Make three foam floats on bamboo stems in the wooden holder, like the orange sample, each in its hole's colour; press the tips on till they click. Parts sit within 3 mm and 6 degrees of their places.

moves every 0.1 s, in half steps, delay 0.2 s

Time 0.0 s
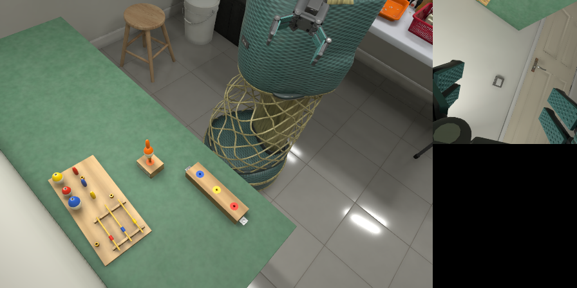C555 R562611402462535414593508463112e503543525

hold
B501500504
B503500516
B507500532
R501502497 B510500547
B513501558
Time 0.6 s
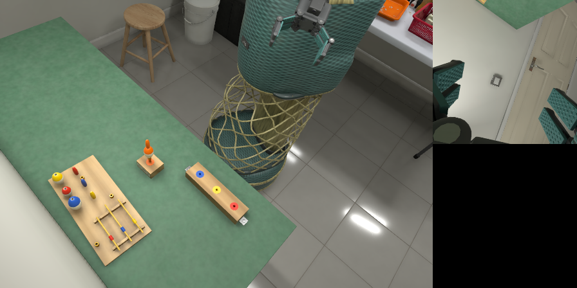C555 R567611400467535412594508467112e501543520

R503500498 B514501566
B515501570
B516501571
B515501569
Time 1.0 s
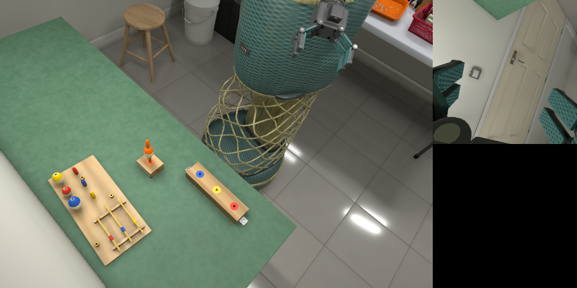C555 R585611393484535408599508486112e498543499

B514501562
B511501551
B508500537
R498500502 B505500522
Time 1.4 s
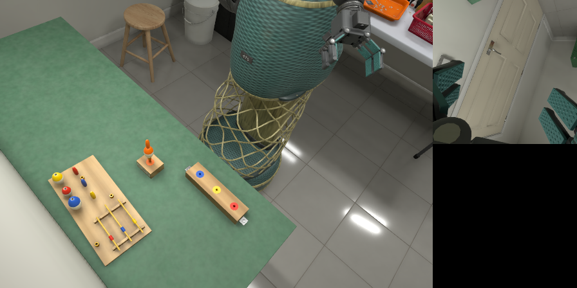C555 R603611389501535406600508504112e498543478

hold
R496498501
hold
R500500500
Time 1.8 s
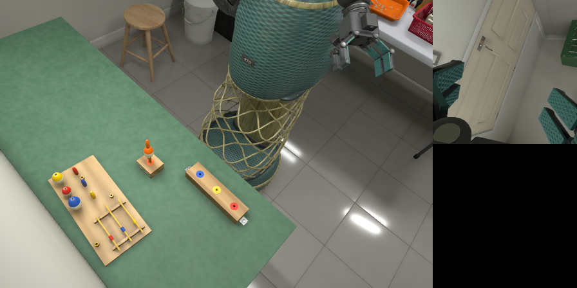C555 R606611389505535406599508508112e498543473

hold
hold
hold
R498492488499500496500
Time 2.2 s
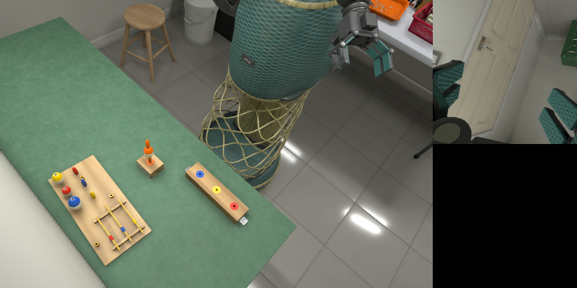C555 R606611389505535406599508508112e498543473

R496484470499498494500
R492470445496496488500
R487454423493494483500
R484442403493490479500
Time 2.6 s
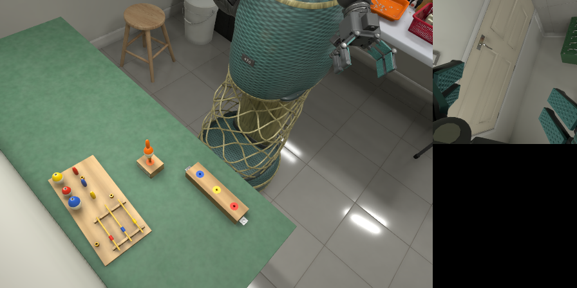C555 R605607383507533406600504509112e494545471

R482432391489484477500
R477428386485478480500
R473430387484472484460
R463434388482466488460
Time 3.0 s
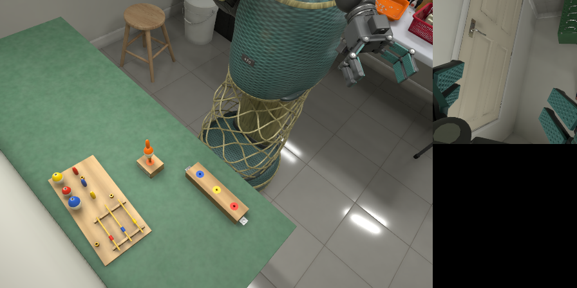C555 R602594361522525406597490520112e482556463

R452444392481460495460
R435472398482456503460e432564488
R424500410486456512460e451534507
R417530427491458520466
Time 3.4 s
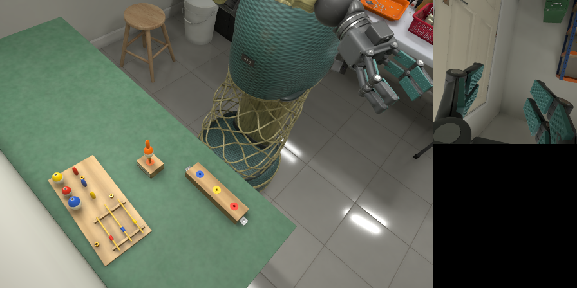C555 R591584337548513413588491547056e467571458

R409556443498464525500
R403572456502472526500
R402580466506478527500
R401590472510482527500
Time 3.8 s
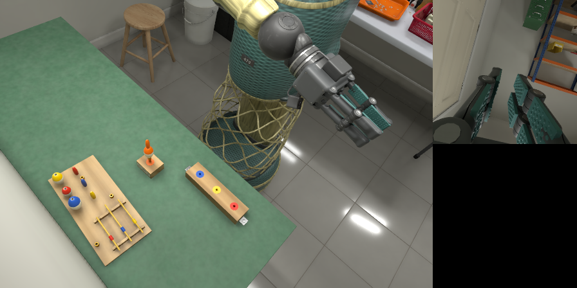C555 R572594324567520428572506569022e470563465

R401592476514486526500
R402594482514490524500
R403592486514494524500
R403596488515496522500e517506479
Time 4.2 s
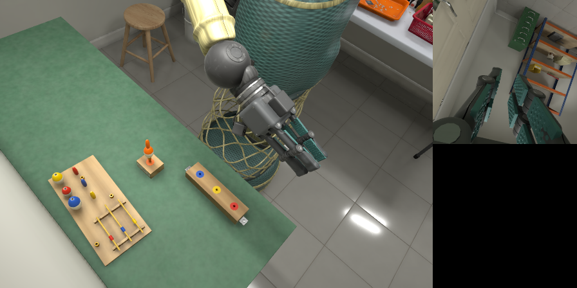C555 R551614319569538438562513577022e479557465

R404594490517496522500e513512476
R404594494517496520500e510514474
R402592496517498518500e508516473
R401590498515500518500e506520473
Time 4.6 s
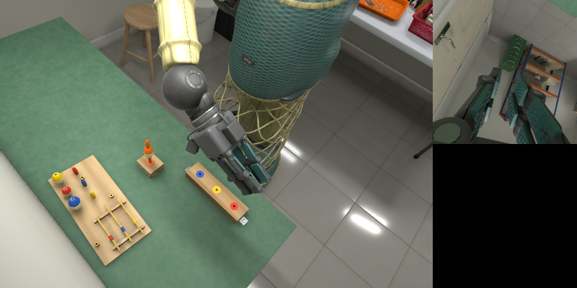C555 R529634318564555447557512581022e480560460

R401592500517502518500e504524471
R401592502516504516500
R399592503516504516500
R400592505516504514500
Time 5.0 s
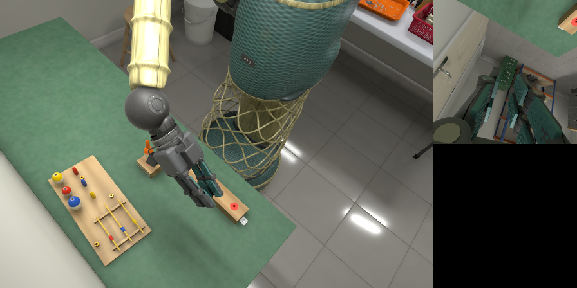C555 R508654318556568454556509582022e480565454

R400592505516506512500
R399590501511510508500
R402584494509514505500
R402584492507516503500
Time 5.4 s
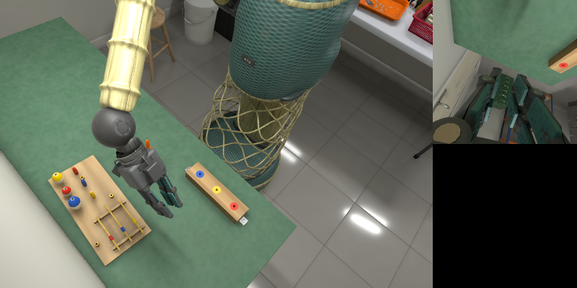C555 R486674319549577459559505580022e477574447

R402586492506516501500
R402590494506516501500
R403590498505516503500
R415580500505514503500
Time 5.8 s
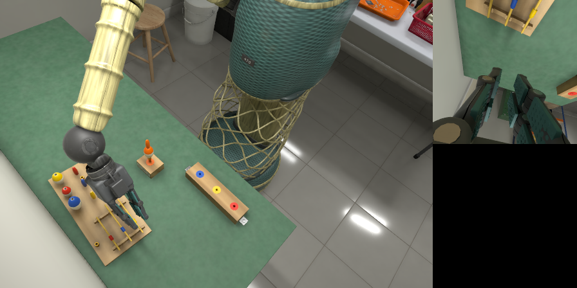C555 R464692317544580459568501573022e469588442

R431566500504512501500
R454546501502508502500
R474528500
R488510502500502502500
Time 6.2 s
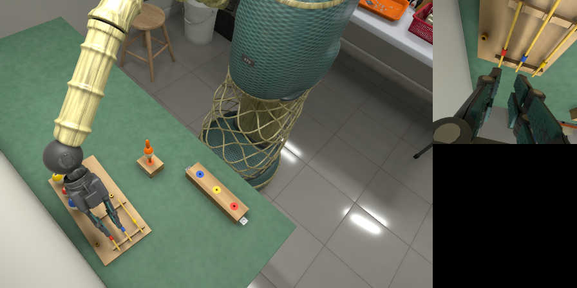C555 R449707318540582458574499568022e463599439

hold
hold
hold
hold
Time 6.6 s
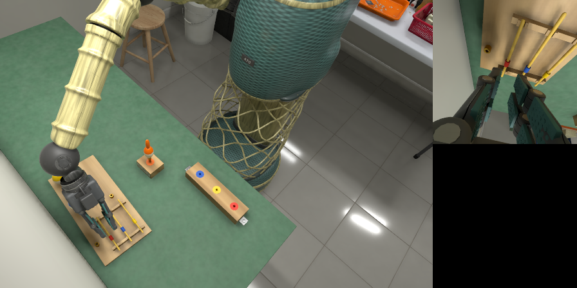C555 R447708318539582458574500567022e463600439

R498518498
R496536499
R496550499
R498550498
R500542500
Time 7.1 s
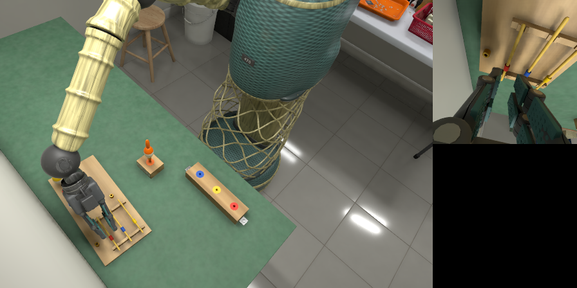C555 R446714318539582458574500567022e462605437

R500528500
R500514500
hold
hold
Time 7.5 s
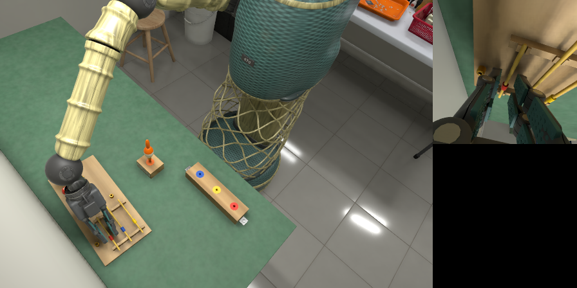C555 R446722317539582458574500567022e461609436

R502498500500500500478
hold
R500500500
hold
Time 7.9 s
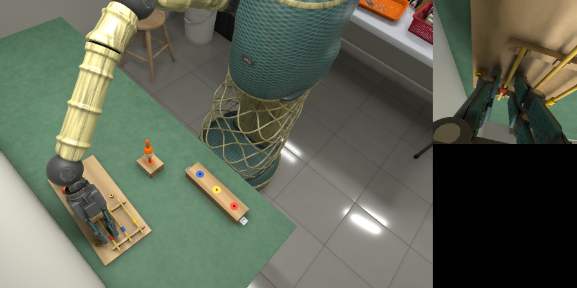C555 R446722317539582458574500567010e461609436

hold
hold
Re487504508
Re472510518
Re461516526
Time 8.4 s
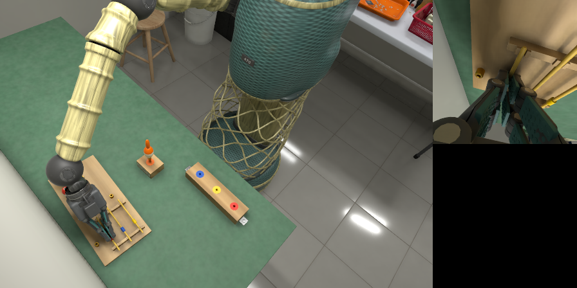C555 R446722317539582458574500567004e460610437

Re458520528
Re458524528
R502498500e459526526
Re461528526
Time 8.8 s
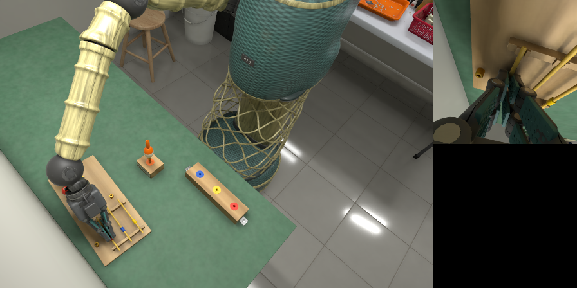C555 R446722317538582458574500567004e451614442

Re463530524
Re465532523
Re465534523
Re467536523
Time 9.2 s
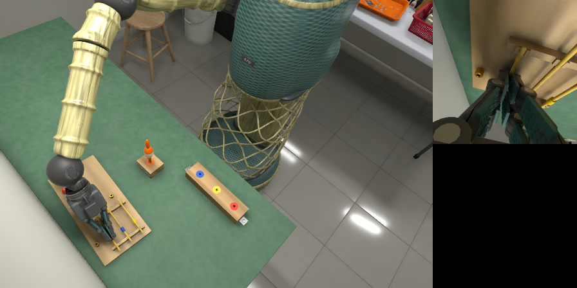C555 R446722317538582458574500567004e444620447

R502498500e469538523
Re471540522
Re473542520
R500498500e473546520
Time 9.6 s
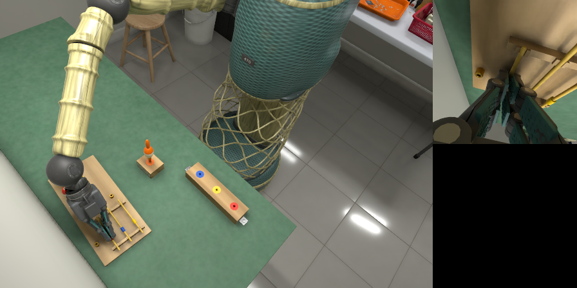C555 R446722317538582458574500567004e437628452

Re475548520
Re478548517
Re480550517
Re482552517
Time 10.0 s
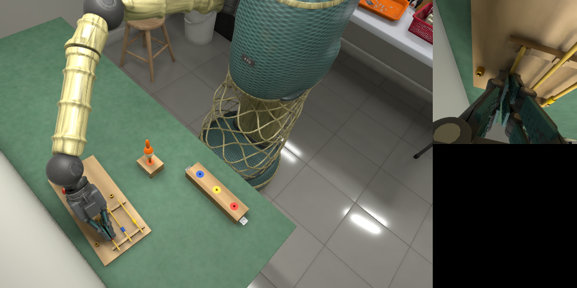C555 R446722318538582458574500567004e432637456

R502498500e484554516
Re486556516
hold
hold
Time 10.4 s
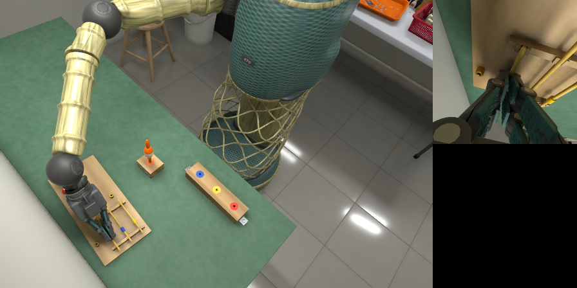C555 R446722318538582458574500567004e428649459

R502498498
hold
Re492588517
R500500500498500500500
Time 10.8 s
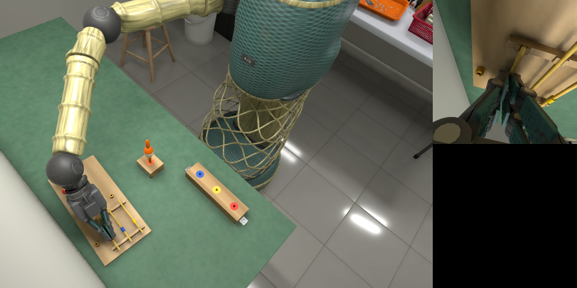C555 R446722317538582458574500567004e428650459

R500490500
R500478502
R507460503500498502500
R521444505503496506500
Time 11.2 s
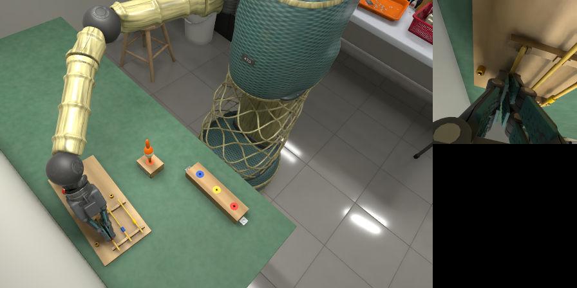C555 R446720317538582457574500567004e428648460

R538440511504492516500e492532511
R553452516506486525500
R555470518506484529500
R563468515507480531500
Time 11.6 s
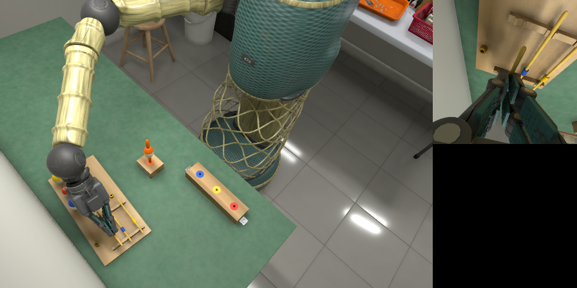C555 R453710319534586461571504570004e427648461

R569476516509480531500
R563480517509482531500e510548482
R561484519509482531500e509564478
R557492520507482531500e518512473
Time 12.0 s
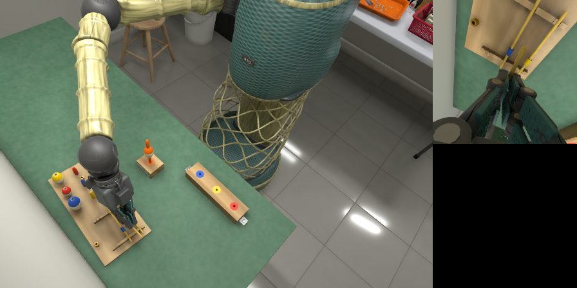C555 R466703322518593468558516580004e430641457

R567484516507482533500e528460470
R571484518509482533500e534450467
R565488517509482531500e537452464
R561492517509482531500e539452466
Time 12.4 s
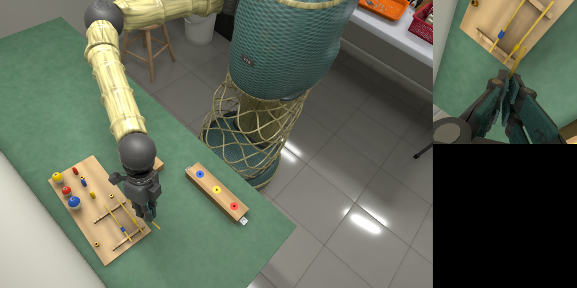C555 R479701326499597474542524588004e436638451

R563490519507482531500e541452466
R567490518507482531500e545456463
R565492517509482531500e551460460
R565494517509482531500e555456462
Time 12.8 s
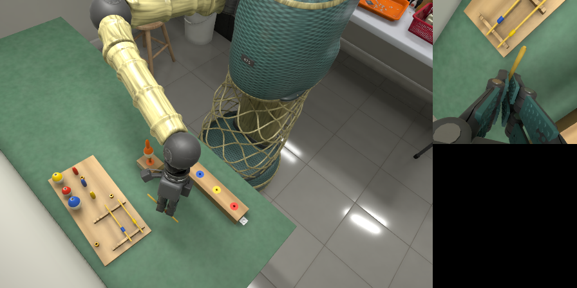C555 R493698330480595478524527593004e444628444

R565492517507482531500e559458461
R567492516507482531500e561462461
R565496519509482531500e565466460
R565496517509482531500e569464462
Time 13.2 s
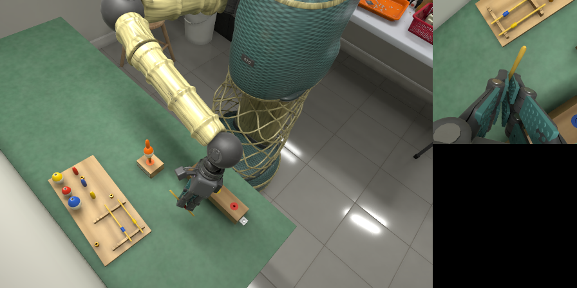C555 R507697334461590479505525597004e457619435

R565498517507482531500e571468463
R565498517507482531500e576468465
R565500519509482531500e576472467
R567500516507482531500e582476466
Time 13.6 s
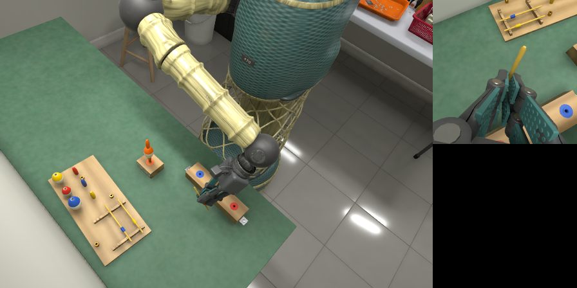C555 R521696337444580477486518597004e472612427

R567504516507482531500e584480467
R567506516507482531500e586482469
R565512517506484527500e582492470
R563522517505488521500e575502473
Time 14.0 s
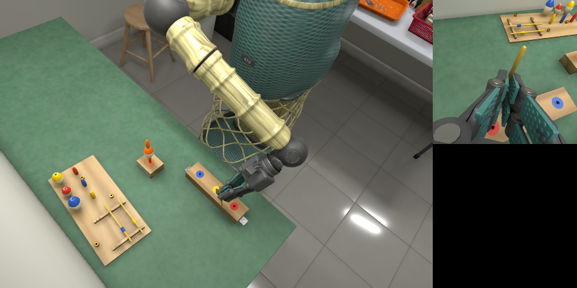C555 R535696341430566472470508595004e490608420

R548528513504492512500
R523526507
R506516501500500500500
R500508500500500500500
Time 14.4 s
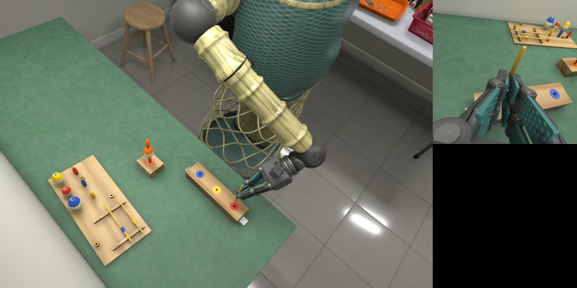C555 R547701343424557468462500592004e502609416

hold
hold
hold
R498502498
